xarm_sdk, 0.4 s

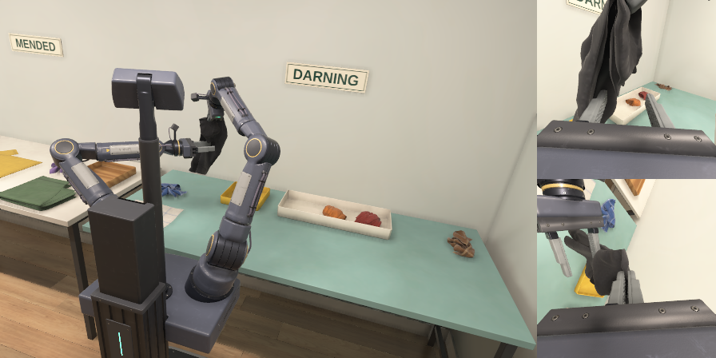R 486 62 522, 57 48 -67, 51 43 75, 4. L 482 60 397, 64 -77 0, -77 -64 0, 60. Base. Camera -791 -537 861, 89 23 -40, 28 -96 8
right.set_servo_cartesian([486.0, 62.4, 521.5, 131.8, 0.2, 130.4])
right.set_gripper_position(32)
left.set_servo_cartesian([482.3, 60.3, 396.7, 162.8, -89.9, -33.1])
left.set_gripper_position(461)
base.move(0.0, 0.0, 0.0)

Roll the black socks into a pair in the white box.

right.set_servo_cartesian([488.5, 65.1, 491.1, 131.8, 0.1, 130.4])
right.set_gripper_position(40)
left.set_servo_cartesian([482.4, 60.3, 396.7, 222.7, -89.8, -93.1])
base.move(0.0, -0.1, 0.0)
